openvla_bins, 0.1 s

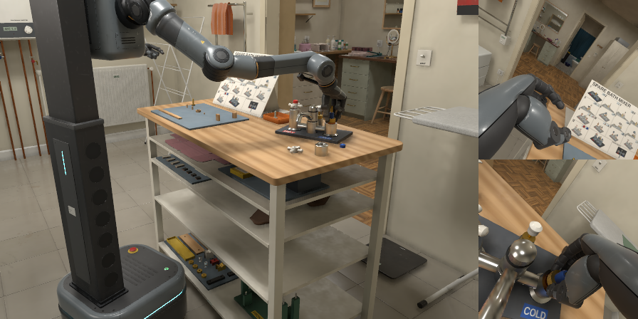R 341 -155 1492, 0 94 33, 72 -23 66, 20, tips 17 26 123, 25 62 124, 6 64 125, -13 42 57. L -420 -544 2074, 83 49 -27, -46 30 -84, 19, tips 17 -22 124, 26 -71 125, 6 -44 75, -13 -40 67. Base. Camera 1288, -1 -94 -34

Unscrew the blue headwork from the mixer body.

128 128 128 127 130 128 15 126 112 136 129 136 132 128 137 133 128 128 128 128 128 128 128 128 128 51 128 128 128 128 128 128 128 128 128 128 128 128 128 128 128
